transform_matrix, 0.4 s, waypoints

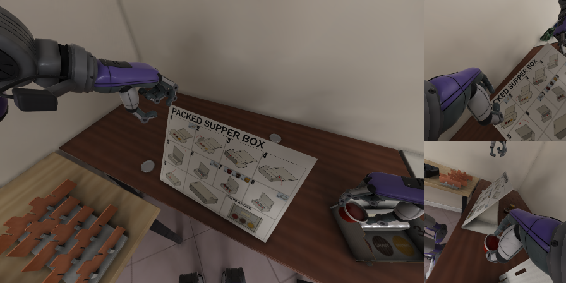R 215 -354 969, -12 21 -97, 72 69 6, 26, tips 15 19 124, 15 73 125, 6 45 63, -11 43 56. L 430 84 1122, 16 -22 -96, -56 78 -27, 15, tips 17 -26 106, 17 -68 108, 6 -44 74, -10 -40 66. Base. Head -5 50. Camera 155 -7 1330, 64 -6 -77, -9 -100 0
right matrix: -0.684 0.719 -0.124 0.215 0.690 0.692 0.211 -0.354 0.237 0.058 -0.970 0.969; gripper: 0.026; thumb: 0.015 0.019 0.124; index: 0.015 0.073 0.125; middle: 0.006 0.045 0.063; ring: -0.011 0.043 0.056
left matrix: -0.812 -0.561 0.161 0.430 -0.583 0.782 -0.221 0.084 -0.001 -0.274 -0.962 1.122; gripper: 0.015; thumb: 0.017 -0.026 0.106; index: 0.017 -0.068 0.108; middle: 0.006 -0.044 0.074; ring: -0.010 -0.040 0.066
base: 0.000 0.000 0.000
head: -0.088 0.872

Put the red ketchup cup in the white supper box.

right matrix: -0.680 0.721 -0.133 0.156 0.691 0.691 0.211 -0.418 0.243 0.052 -0.969 0.940; gripper: 0.011; thumb: 0.017 0.033 0.121; index: 0.017 0.059 0.122; middle: 0.006 0.044 0.063; ring: -0.011 0.042 0.056
left matrix: -0.812 -0.561 0.162 0.430 -0.584 0.782 -0.220 0.084 -0.003 -0.273 -0.962 1.123; ring: -0.010 -0.041 0.066
